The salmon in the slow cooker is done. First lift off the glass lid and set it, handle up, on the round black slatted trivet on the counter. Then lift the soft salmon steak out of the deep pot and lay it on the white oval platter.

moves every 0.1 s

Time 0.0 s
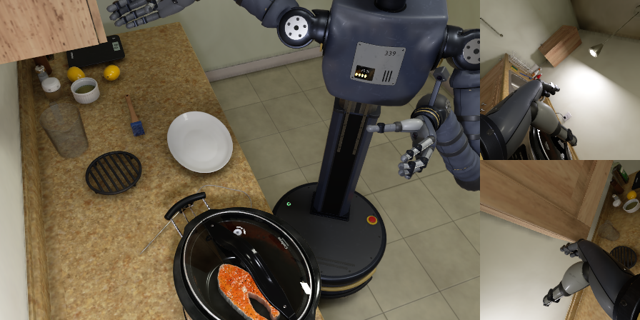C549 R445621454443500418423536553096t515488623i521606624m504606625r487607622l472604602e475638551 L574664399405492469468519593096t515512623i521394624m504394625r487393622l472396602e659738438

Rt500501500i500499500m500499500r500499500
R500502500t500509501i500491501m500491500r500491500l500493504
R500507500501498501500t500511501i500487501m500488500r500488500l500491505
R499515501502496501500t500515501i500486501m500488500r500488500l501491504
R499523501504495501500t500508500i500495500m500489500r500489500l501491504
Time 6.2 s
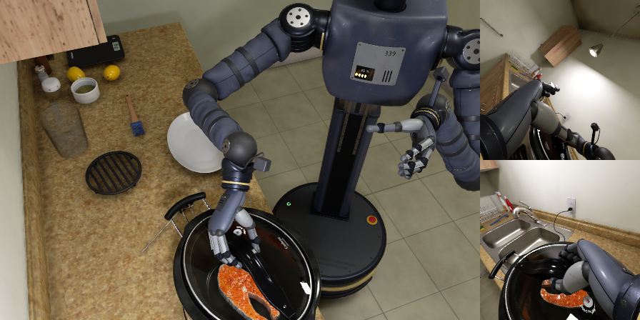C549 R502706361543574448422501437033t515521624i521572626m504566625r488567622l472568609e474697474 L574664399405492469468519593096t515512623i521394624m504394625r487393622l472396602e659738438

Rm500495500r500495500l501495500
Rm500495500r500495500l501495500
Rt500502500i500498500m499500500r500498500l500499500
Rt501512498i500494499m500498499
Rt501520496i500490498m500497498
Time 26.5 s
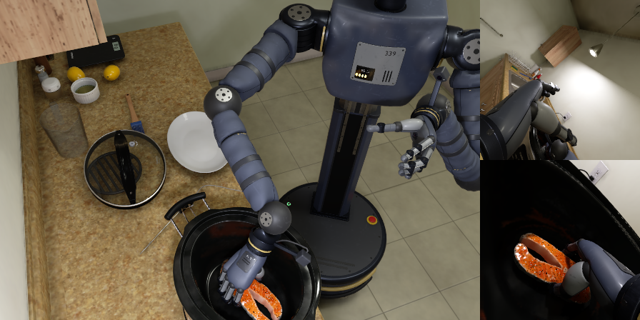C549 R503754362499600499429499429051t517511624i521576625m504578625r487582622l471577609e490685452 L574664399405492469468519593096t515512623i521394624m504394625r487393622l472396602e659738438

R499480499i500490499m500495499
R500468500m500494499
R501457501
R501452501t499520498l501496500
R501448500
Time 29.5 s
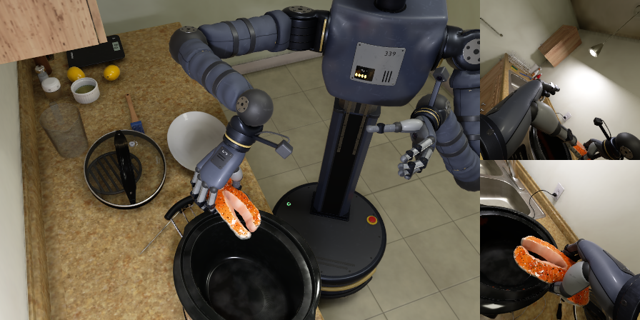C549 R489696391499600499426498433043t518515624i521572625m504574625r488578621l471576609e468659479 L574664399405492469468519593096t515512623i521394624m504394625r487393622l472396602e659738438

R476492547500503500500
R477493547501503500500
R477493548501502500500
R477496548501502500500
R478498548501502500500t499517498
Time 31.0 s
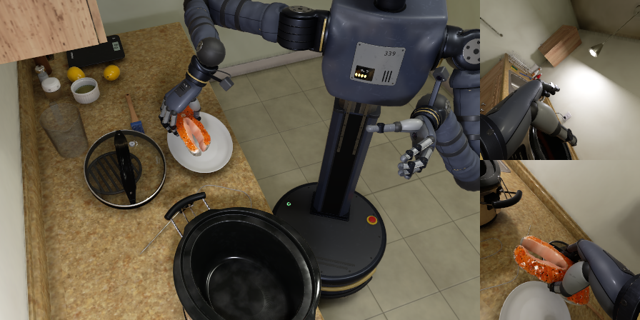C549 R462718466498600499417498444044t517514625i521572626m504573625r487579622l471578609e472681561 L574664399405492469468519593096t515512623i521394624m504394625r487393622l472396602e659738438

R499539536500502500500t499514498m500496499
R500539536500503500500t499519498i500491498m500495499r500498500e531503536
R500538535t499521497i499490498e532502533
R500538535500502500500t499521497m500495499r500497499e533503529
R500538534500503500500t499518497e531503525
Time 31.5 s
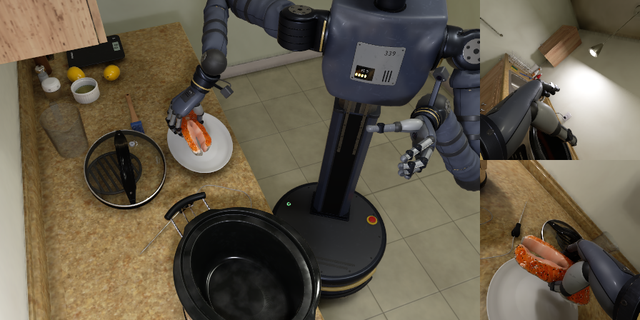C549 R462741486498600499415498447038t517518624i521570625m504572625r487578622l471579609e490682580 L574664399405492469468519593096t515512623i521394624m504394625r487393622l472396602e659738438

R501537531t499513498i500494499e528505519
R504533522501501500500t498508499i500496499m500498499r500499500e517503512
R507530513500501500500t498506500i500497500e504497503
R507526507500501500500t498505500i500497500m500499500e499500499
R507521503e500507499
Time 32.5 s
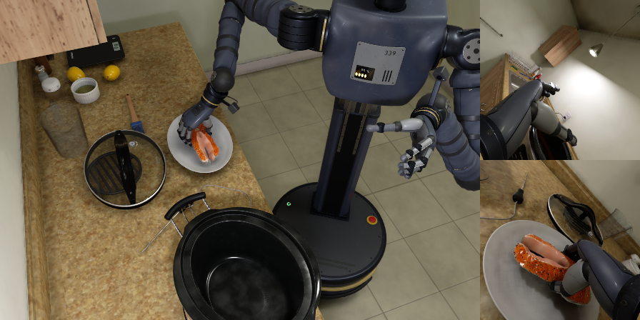C549 R466765497498600499413498450036t517519624i521569625m504572625r488578622l471579609e500690586 L574664399405492469468519593096t515512623i521394624m504394625r487393622l472396602e659738438

Rt499512499i500494499m500497500
R500499500t498508500i500496500m500498500
Rt498505500i500498500m500499500
Rt498506500r500499500
Rt498506499i500497499
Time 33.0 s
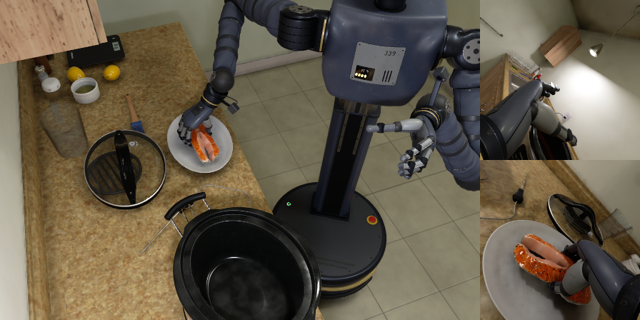C549 R466765497498600499413498450042t517515625i521571626m504572626r488578622l471579609e500690586 L574664399405492469468519593096t515512623i521394624m504394625r487393622l472396602e659738438

hold
Rt499511499i500495499
Rt499518498i500492499m501496499
Rt500523497i500489498m501494499r500497499
Rt500517499i500494500m500499500r500501500l501501500
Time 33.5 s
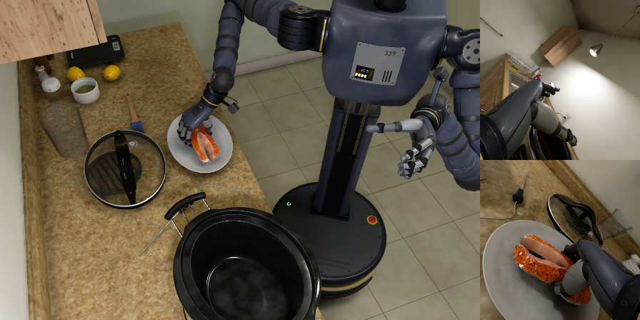C549 R466765497498600499413498450040t517516624i521570625m504572626r488578622l471579609e500690586 L574664399405492469468519593096t515512623i521394624m504394625r487393622l472396602e659738438

Rt498497502i500512502m500514501r500512501l501510499
Rt498476500i500529501m500527501r500521501l501521496
Rt499475498i500530498m500530499r500524499l501522494
Rt500479496i500523495m500524497r500519498l501515494
Rt500488497i500511496m500512498r500510499
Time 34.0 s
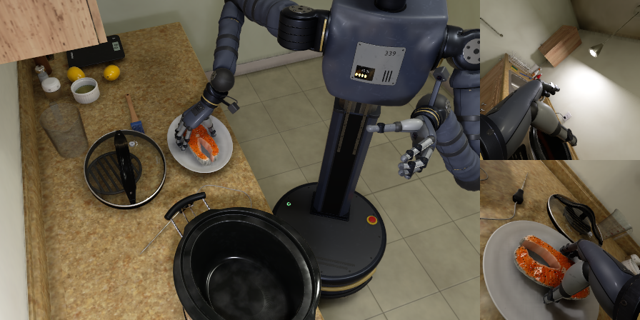C549 R466764497498600499413498450096t515490624i521603625m504604626r487604622l472602604e500690586 L574664399405492469468519593096t515512623i521394624m504394625r487393622l472396602e659738438

Rt500496499i500503499m500503499r500503500
Rt500501501r500499500l499502499
Rm500498501
R500499500
R500496500m500499500
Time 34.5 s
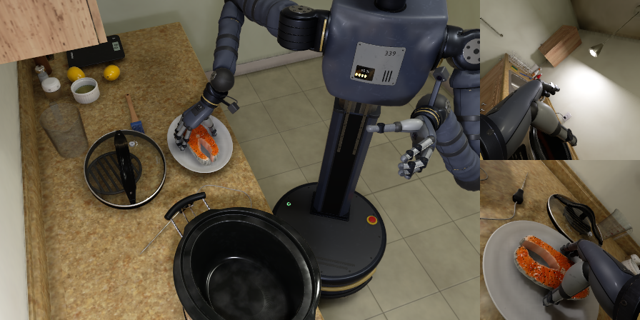C549 R466764497498600499413498450096t515488623i521606624m504607626r487607622l472605602e500690586 L574664399405492469468519593096t515512623i521394624m504394625r487393622l472396602e659738438

R500492500e496490500
R500483499e492479500
R500474497e493476501
R499469488499497501500e492484497
R497466474498494503500
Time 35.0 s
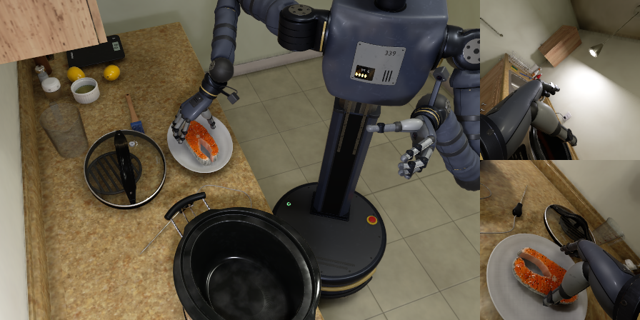C549 R465751493497600498415496447096t515487623i521606624m504606625r487607622l472605602e497681586 L574664400405492469468519593096t515512623i521394624m504394625r487393622l472396602e659738438

R495466464497492504500
R493467459497491504500e472498478
R493468458497491504500e472501475
R494469458496492504500e473502474
R495473464496492504500e478499476
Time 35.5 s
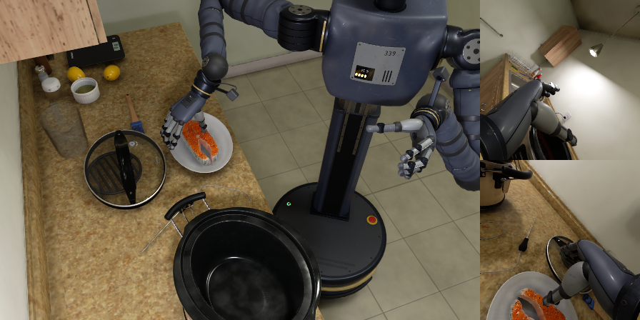C549 R461734471490599491425487435096t515487623i521606624m504606625r487607621l472605602e482680574 L574664399405492469468519593096t515512623i521394624m504394625r487393622l472396602e659738438

R496478471497493503500e483499479
R497484479498495502500e488500484
R498489486499497502500
R499494493
R500498498
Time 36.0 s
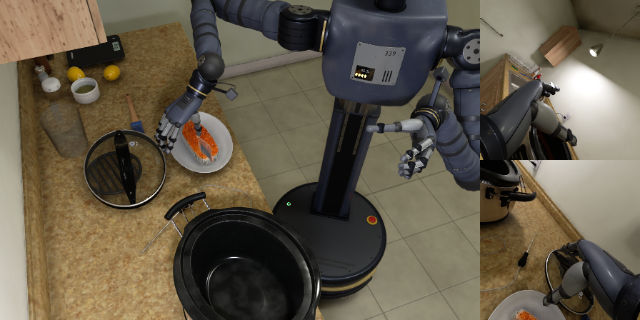C549 R460727462488599488431483430096t515487623i521606624m504606625r487607621l472605602e475679566 L574664399405492469468519593096t515512623i521394624m504394625r487393622l472396602e659738438

hold
hold
hold
hold
hold
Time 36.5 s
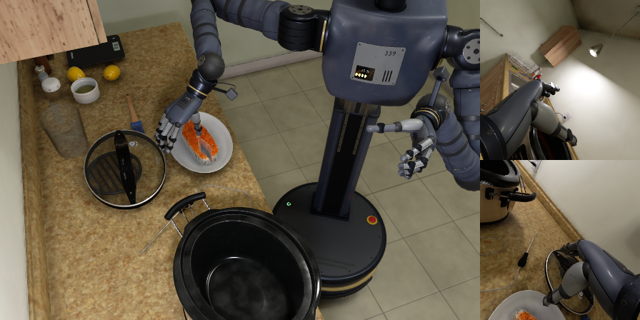C549 R460727462488599488430483430096t515487623i521606624m504606625r487607621l472605602e475679566 L574664399405492469468519593096t515512623i521394624m504394625r487393622l472396602e659738438

hold
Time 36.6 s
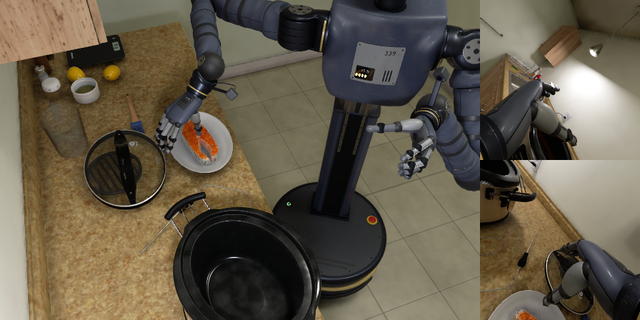C549 R460727462488599488430483430096t515487623i521606624m504606625r487607621l472605602e475679566 L574664399405492469468519593096t515512623i521394624m504394625r487393622l472396602e659738438

hold
hold
hold
hold
hold
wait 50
done
